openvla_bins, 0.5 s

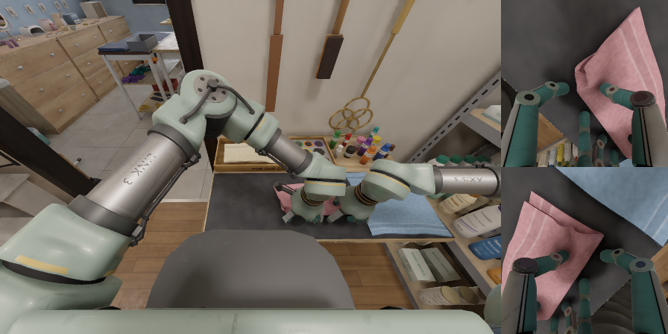R 297 154 558, 0 54 84, 0 84 -54, 54, tips 0 -35 146, 31 18 146, -30 17 146. L 159 154 557, 0 54 84, -1 -84 54, 54, tips 0 35 147, 30 -17 146, -30 -17 146. Base. Head 0 49. Camera 541, 0 -66 -75

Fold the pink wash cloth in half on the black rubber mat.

128 125 130 132 128 128 0 128 140 124 115 120 123 142 120 123 128 125 131 131 128 128 1 128 117 125 115 135 123 140 136 123 128 128 128 128 128
